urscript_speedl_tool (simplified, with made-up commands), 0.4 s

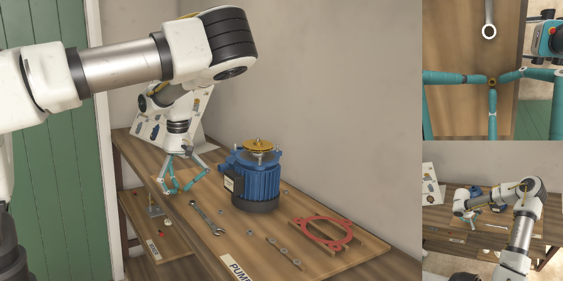R -91 464 874, 0 100 0, -100 0 6, 23, tips 0 -18 168, 16 9 167, -15 8 168. Camera 460, 0 31 95, 100 -1 0

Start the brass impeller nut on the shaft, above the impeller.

speedl(in_tool([0.000, -0.001, 0.013, 0.00, 0.00, 0.00]), a=5)
rq_move(221)
set_thumb([0.000, 0.000, 0.000])
set_index([0.000, 0.000, 0.000])
set_middle([0.000, 0.000, 0.000])
